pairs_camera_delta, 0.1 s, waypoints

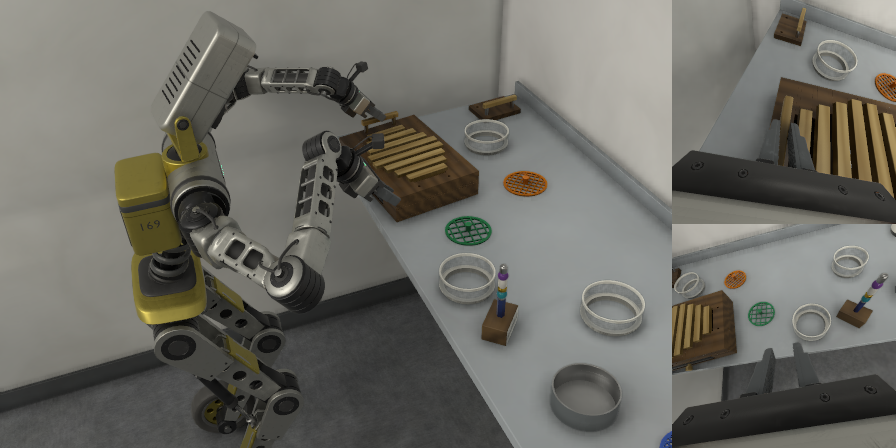R 115 -61 1585, 69 41 60, 35 55 -76, 26. L 122 -308 2113, 70 35 63, 41 53 -74, 12. Base. Camera 1174, -8 -79 -61

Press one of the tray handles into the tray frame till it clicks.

R: position x=+0 y=+0 z=+0 rotation rx=-0.1 ry=+0.0 rz=+0.1 | L: position x=+0 y=+2 z=+1 rotation rx=-0.2 ry=-0.1 rz=+0.2 grip=-12 | base forward=+0 left=+0 turn_left=+0.0
